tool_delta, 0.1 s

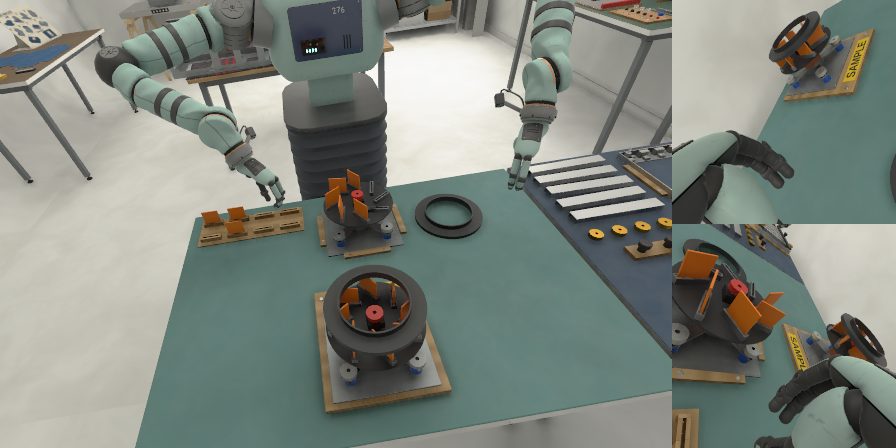R -207 512 665, 2 100 2, 79 0 -61, 21, tips 13 22 104, 20 56 105, 5 57 105. L 338 470 621, 0 100 0, 38 0 93, 46, tips 13 -10 104, 20 -68 105, 6 -69 105. Base. Camera 644, -7 67 74, 99 10 0

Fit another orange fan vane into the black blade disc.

R470447512500498543501t500500500i500500500m500500499 L500500500500500500501t501500500i500499500m500500500 B500500500
